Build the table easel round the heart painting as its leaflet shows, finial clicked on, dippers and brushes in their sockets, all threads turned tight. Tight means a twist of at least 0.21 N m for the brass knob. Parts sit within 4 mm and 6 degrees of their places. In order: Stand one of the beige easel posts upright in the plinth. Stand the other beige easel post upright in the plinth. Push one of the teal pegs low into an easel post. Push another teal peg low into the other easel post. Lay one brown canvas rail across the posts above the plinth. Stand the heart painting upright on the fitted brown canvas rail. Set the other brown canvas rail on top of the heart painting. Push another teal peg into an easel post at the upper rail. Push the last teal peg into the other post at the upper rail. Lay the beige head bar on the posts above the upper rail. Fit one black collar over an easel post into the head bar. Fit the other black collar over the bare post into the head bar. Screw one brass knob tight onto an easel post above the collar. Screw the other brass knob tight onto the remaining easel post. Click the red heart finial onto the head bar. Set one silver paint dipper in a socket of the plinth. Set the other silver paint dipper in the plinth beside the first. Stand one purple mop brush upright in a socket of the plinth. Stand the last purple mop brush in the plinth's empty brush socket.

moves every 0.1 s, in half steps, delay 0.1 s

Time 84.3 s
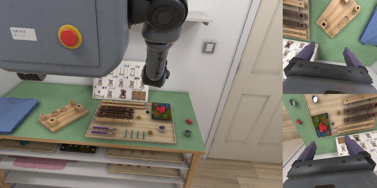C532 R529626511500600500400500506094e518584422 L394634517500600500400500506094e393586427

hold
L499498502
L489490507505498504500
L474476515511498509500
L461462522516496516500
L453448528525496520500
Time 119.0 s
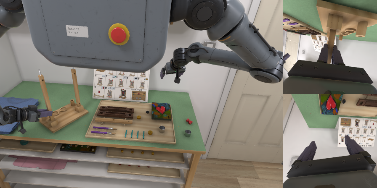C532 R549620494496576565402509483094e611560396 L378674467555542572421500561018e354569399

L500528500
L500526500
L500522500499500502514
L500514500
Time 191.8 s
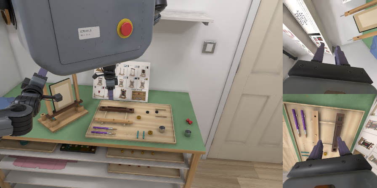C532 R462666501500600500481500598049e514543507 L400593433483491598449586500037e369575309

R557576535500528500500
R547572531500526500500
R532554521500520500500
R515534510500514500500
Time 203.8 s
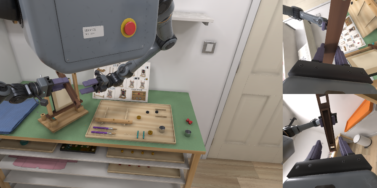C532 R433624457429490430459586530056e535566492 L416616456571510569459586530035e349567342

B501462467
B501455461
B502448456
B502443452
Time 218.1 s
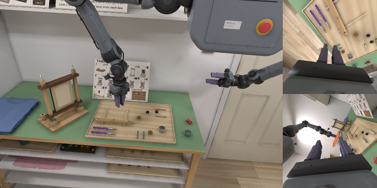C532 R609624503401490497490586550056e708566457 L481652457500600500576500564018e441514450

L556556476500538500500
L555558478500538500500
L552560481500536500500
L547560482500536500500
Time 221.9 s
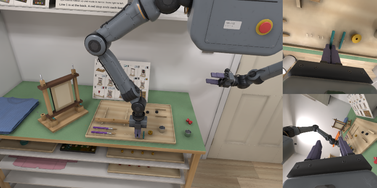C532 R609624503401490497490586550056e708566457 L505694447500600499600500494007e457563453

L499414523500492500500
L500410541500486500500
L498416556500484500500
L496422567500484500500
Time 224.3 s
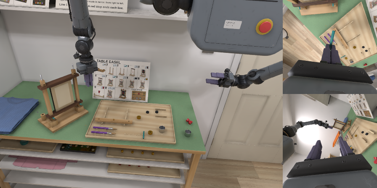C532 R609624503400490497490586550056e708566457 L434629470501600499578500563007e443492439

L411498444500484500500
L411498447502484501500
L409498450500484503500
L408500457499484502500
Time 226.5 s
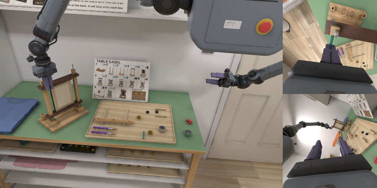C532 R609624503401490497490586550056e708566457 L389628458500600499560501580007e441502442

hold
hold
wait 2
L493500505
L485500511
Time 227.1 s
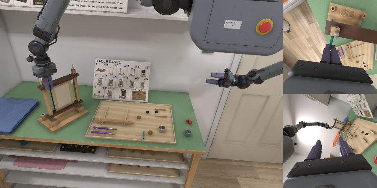C532 R609624503401490497490586550056e708566457 L389628458500600499560501580007e441502442

L482500516
L479500516
L480500515
L484500513
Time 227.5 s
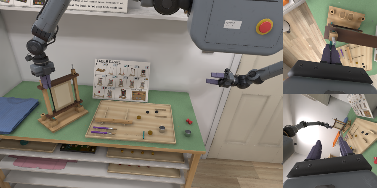C532 R609624503400490497490586550056e708566457 L385628461500600499560500580007e441505444

L491500508
hold
hold
hold
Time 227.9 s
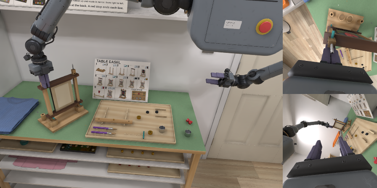C532 R609624503401490497490586550056e708566457 L383628462500600499560501580007e441507445

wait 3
L500500500500500500510
L500500500500500500509
hold
hold
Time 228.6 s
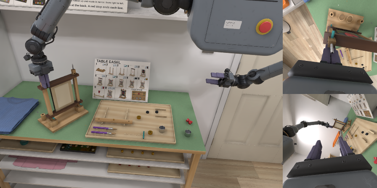C532 R609624503401490497490586550056e708566457 L383628462500600499560501580007e441507445

hold
hold
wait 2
L503484497
L509468492
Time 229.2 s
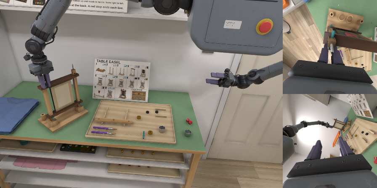C532 R609624503400490497490586550056e708566457 L383628462500600499560500580016e441507445

L523452488500504500500e507446470
L542448483501510498503
L568474481500516500500
L591508485500522500500
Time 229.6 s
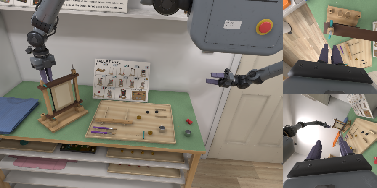C532 R609624503401490497490586550056e708566457 L390618459500600500564500577016e442495439

L603530489501524498500
L598536488500520497500
L597540490498518499500
L597542490500520500500
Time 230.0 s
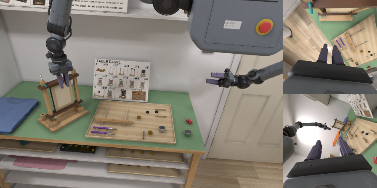C532 R609624503401490497490586550056e708566457 L412624457500600499576500565019e444488436

L596544488500520500500
L594546490500518500500e493522502
L596548491501518498500
L596548491501518498500
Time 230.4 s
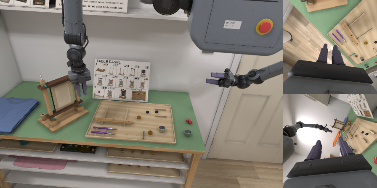C532 R609624503401490497490586550056e708566457 L434634454500600499585500553019e444491437

L593548491500518500500
L593548491500518500500
L594550490500518500500
L593552491500518500500
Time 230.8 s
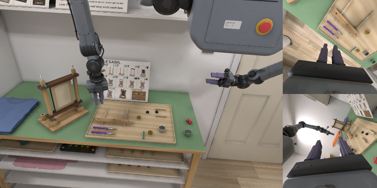C532 R609624503401490497490586550056e708566457 L455645452500600500591500540019e441500441

L592552493500516500500
L590552492500516500500
L590554492500518500500
L591554490500520500500
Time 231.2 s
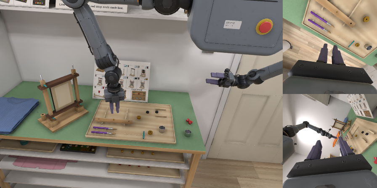C532 R609624503401490497490586550056e708566457 L475657450500600500596500528019e441516448

L590556492500518500500
L587558492500518500500
L586558494500520500500e533594530
L583560494500520500500e540592530
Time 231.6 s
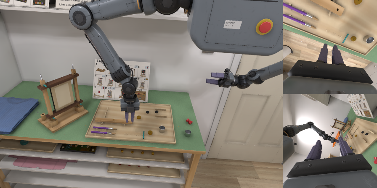C532 R609624503401490497490586550056e708566457 L495670448500600499599500513019e445537454

L578562494501520498500e545588527
L568560494500520500500e546580520
L547548497500516500500e538558514
L527532499500512500500
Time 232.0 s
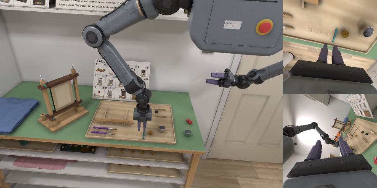C532 R609624502401490497490586550056e708566457 L512684447500600500600500498019e454557460

L508516499
L503504500500502500500
hold
hold
hold
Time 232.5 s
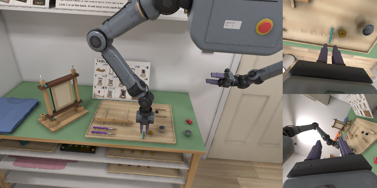C532 R609624503401490497490586550056e708566457 L514687447500600500600500494019e458562461

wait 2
L500516500
L498532499
L500542500
L500544500
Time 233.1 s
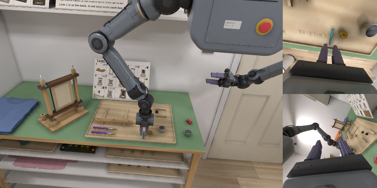C532 R609624503400490497490586550056e708566457 L514691447500600500600500494019e460564461

L500538500
L500528500
L500514500
hold
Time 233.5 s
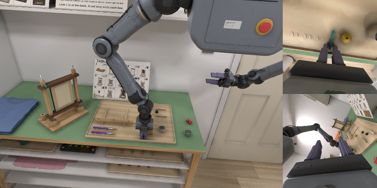C532 R609624503400490497490586550056e708566457 L514699447500600500600500494019e464569461

L500500500
L500500500500500500481
hold
hold
hold
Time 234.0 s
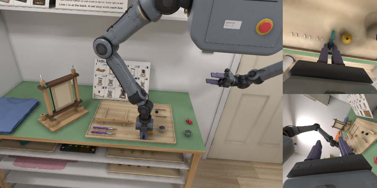C532 R609624503401490497490586550056e708566457 L514699447500600500600500494010e464569461

hold
hold
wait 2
L500488500
L500476500
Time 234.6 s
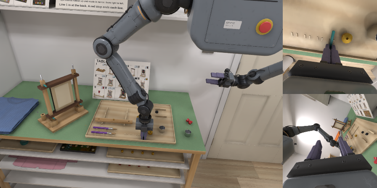C532 R609624503401490497490586550056e708566457 L514699447500600500600500494007e464569461

L497460500
L500450500
L499456502
L500470500
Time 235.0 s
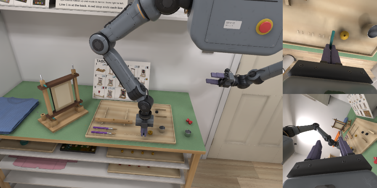C532 R609624503401490497490586550056e708566457 L513691447500600500600500494007e460564461

L500486500
L500496500
hold
hold
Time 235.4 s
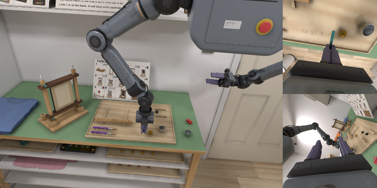C532 R609624503401490497490586550056e708566457 L513687447500600500600500494007e458561461

hold
L495500503500498500500
L481498513500494500500
L460494529500490500500
L440490544500484500500
L421482554500478500500
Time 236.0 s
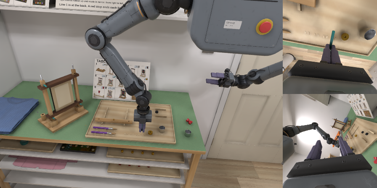C532 R609624503400490497490586550056e708566457 L509686450500600500600500498007e456558461

L405472561500474500500
L390460567499470502500
L379448571499466502500
L373434568500462500500
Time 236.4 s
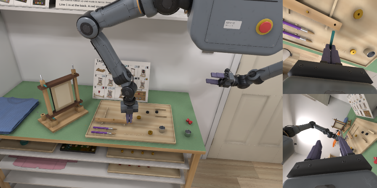C532 R609624503400490497490586550056e708566457 L488680464500600500598501518007e448544459

L371420564500460500500
L373408556499458502500
L381398546499458502500
L393394538500460500500
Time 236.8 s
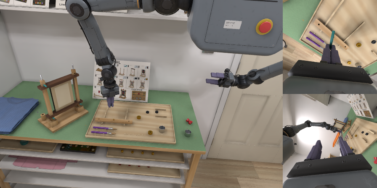C532 R609624503401490497490586550056e708566457 L460662478499600499588501547007e442524453

L407398527501462498500
L422406519501466498500
L437416513500472500500
L455432507500476500500
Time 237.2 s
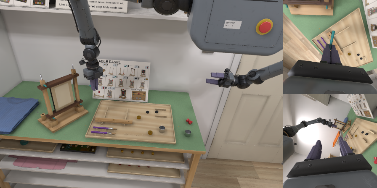C532 R609624503401490497490586550056e708566457 L439639484500600500570500571007e441506445

L471454504500484500500
L483476502500492500500
L494492501
hold
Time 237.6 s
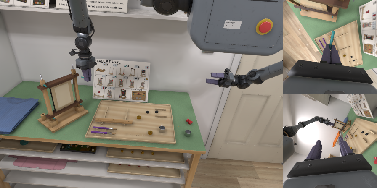C532 R609624503401490497490586550056e708566457 L431628486500600500560500580007e442499441

hold
L489500507
L477500515
L468500526
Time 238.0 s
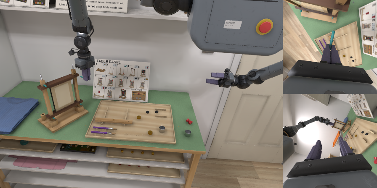C532 R609624503400490497490586550056e708566457 L429628487500600500560500580007e442499441

L462500531
L464500527
L473500519
L487500510
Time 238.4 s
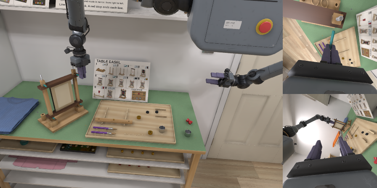C532 R609624503401490497490586550056e708566457 L422628493500600500560500580007e441503444

hold
hold
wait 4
L493500505
L487500510
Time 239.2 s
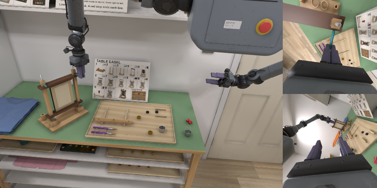C532 R609624503401490497490586550056e708566457 L421628493500600500560500580007e441504445

L485500508498500499500
L488500508
hold
L499500502
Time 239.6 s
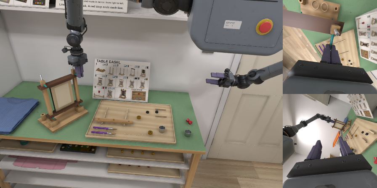C532 R609624503401490497490586550056e708566457 L418628495500600499560500580007e441506446

hold
hold
hold
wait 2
L492500506
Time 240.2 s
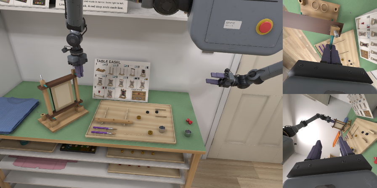C532 R609624503401490497490586550056e708566457 L418628495500600499560500580007e441507447

L483500512
L480500515
L479500516
L480500517
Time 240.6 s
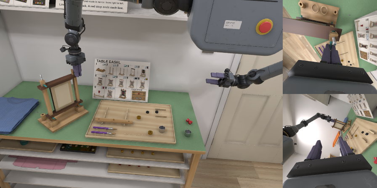C532 R609624503401490497490586550056e708566457 L414628498500600499560500580007e441509448

L483500514
L491500508
hold
hold
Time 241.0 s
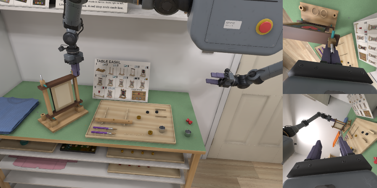C532 R609624503400490497490586550056e708566457 L411628500500600499560500580007e441512450

hold
hold
hold
hold
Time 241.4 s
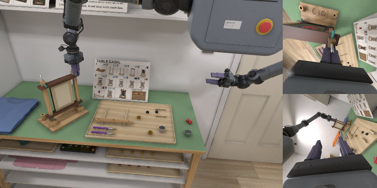C532 R609624503400490497490586550056e708566457 L411628500500600499560500580007e441512450

L500500500500500500510
L500500500500500500509
hold
hold
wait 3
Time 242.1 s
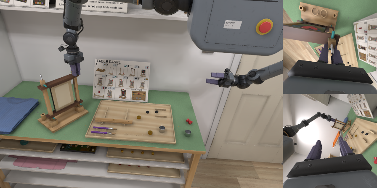C532 R609624503401490497490586550056e708566457 L411628500500600499560500580016e441512450

hold
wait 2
L503486497
L509470492
L520452485500496500500
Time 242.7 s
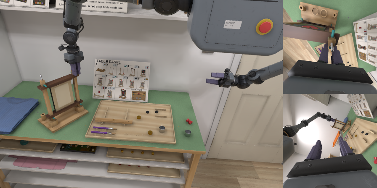C532 R609624503400490497490586550056e708566457 L412626500500600499560500580016e441511450

L534450478500490500524
L550490474500484500500
L567542470501480498500
L571570474501480498500
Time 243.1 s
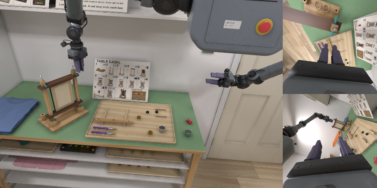C532 R608624503401490497490586550056e708566457 L421621495500600500553500585018e441502443

L565578476500480500500
L559580476500480500500
L558584478500482500500
L556584479500482500500
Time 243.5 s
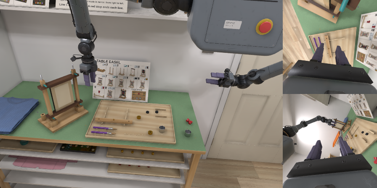C532 R609624503401490497490586550056e708566457 L435639489500600500539500592040e441507446

L554586479500482500500
L551586480500482500500
L551588483500482500500
L548588483500482500500
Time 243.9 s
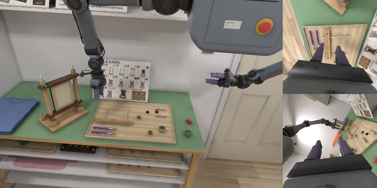C532 R609624503401490497490586550056e708566457 L447658485500600500526500597040e441519452

L547590482500482500500
L541586485502482501500
L533578488502484501500
L520560491500486500500
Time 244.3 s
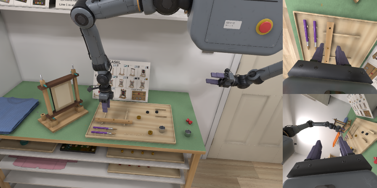C532 R609624503400490497490586550056e708566457 L457678481500600500512500599040e445535458

L509538495500490500500
L503518500
hold
hold
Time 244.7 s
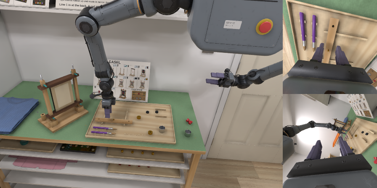C532 R609624503400490497490586550056e708566457 L459685480500600500506500600040e448544459

hold
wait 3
L500516500
L501532498
L504542498e518536515
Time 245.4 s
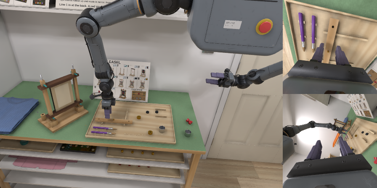C532 R609624503401490497490586550056e708566457 L459688481500600500506500600040e449545460

L501544498
L500538503
L500530497
L500516500
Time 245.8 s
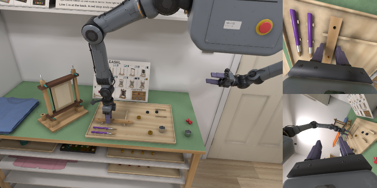C532 R609624503401490497490586550056e708566457 L459697480500600500506500600040e453553462

hold
hold
L500498500500500500460
hold
hold
